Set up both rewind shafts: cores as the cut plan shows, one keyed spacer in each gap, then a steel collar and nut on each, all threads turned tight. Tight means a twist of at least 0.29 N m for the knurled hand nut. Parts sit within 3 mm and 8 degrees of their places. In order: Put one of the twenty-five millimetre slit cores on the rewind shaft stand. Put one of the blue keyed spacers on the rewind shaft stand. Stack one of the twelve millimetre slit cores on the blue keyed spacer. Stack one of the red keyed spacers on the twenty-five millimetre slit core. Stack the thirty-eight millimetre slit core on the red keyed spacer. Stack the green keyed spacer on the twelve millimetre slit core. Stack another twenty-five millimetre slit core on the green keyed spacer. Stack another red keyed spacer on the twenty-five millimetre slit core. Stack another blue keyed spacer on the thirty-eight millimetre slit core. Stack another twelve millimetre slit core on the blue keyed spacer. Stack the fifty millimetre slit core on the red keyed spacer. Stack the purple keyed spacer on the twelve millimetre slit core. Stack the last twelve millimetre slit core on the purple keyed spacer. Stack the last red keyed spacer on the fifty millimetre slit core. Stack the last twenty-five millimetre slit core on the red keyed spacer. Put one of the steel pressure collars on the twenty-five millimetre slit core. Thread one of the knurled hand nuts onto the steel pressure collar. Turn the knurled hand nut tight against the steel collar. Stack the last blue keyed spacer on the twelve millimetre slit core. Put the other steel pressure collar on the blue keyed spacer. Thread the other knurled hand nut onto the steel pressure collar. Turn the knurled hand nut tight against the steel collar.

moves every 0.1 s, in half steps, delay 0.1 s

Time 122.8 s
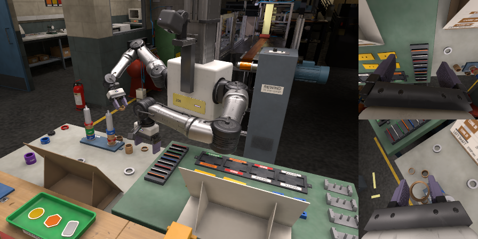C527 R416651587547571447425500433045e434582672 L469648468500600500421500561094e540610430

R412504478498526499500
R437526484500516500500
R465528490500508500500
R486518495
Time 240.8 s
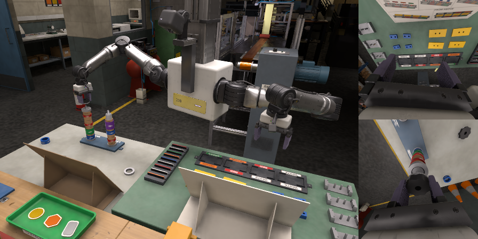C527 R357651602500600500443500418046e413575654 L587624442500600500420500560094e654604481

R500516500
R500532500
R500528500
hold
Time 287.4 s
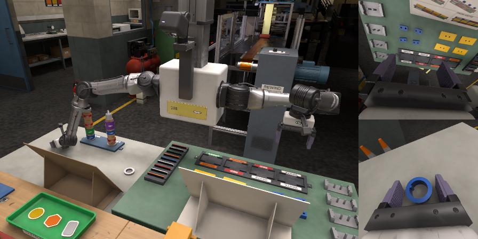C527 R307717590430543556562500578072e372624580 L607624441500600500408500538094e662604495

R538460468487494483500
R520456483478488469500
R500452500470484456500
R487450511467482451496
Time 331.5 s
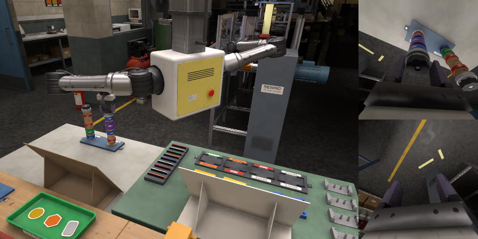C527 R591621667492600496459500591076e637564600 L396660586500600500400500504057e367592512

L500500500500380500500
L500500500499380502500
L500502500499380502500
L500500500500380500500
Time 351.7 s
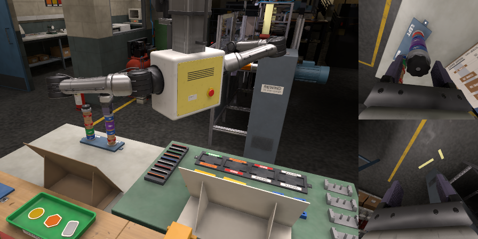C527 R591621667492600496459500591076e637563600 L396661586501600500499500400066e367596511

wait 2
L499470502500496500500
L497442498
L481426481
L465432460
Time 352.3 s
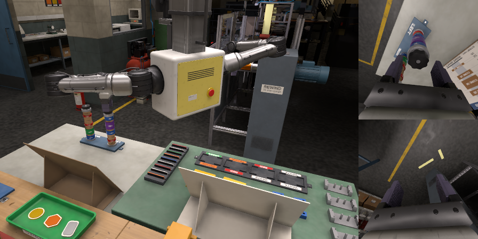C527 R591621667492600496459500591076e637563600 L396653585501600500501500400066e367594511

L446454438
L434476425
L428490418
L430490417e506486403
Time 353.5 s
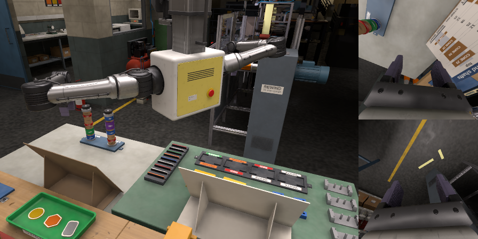C527 R591621667492600496459500591076e637564600 L356641539501600500501500400066e373587461

L479500475
hold
hold
hold
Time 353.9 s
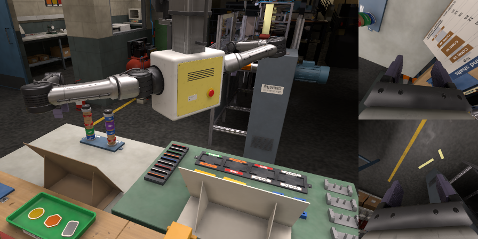C527 R591621667492600496459500591076e637564600 L352641534501600500501500400066e375587456

hold
hold
hold
hold
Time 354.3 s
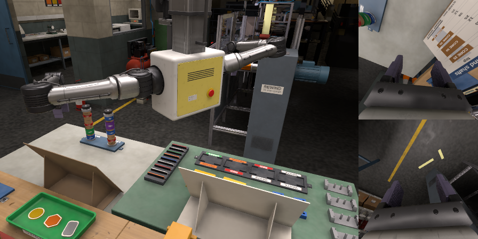C527 R591621667492600496459500591076e637564600 L352641534501600500501500400066e375587456

hold
hold
hold
hold
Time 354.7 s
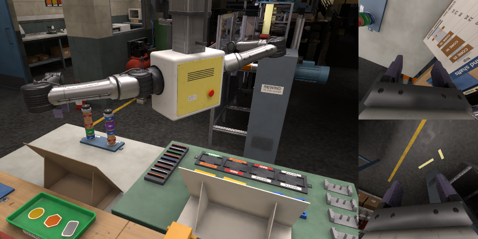C527 R591621667492600496459500591076e637564600 L352641534501600500501500400066e375587456

done
